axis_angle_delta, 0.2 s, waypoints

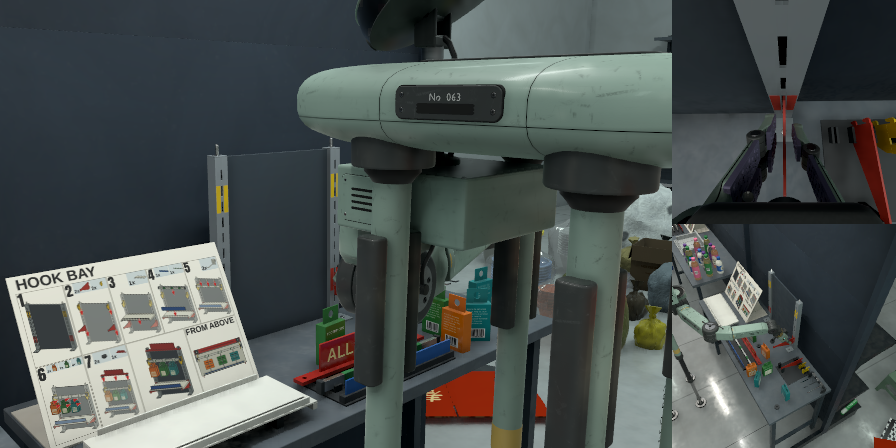R 787 -471 107, 53 0 -85, -2 -100 0, 20. Base. Camera -389 687 575, 71 -68 -19, -69 -72 0

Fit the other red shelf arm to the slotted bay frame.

position: -1.3 0.0 2.0; rotation: 0.60 0.67 0.45 0.1
base: 0.0 0.0 0.0
